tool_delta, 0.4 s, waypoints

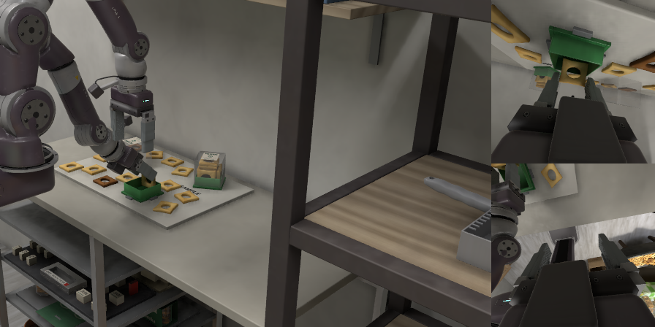R -236 547 1429, 0 100 0, 74 0 -67, 94. L -245 726 1662, 51 68 53, -75 5 66, 51. Base. Camera 796, 2 38 92, 100 -5 0

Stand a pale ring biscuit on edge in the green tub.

R500500500500500500500 L503500504500500500498 B500500500
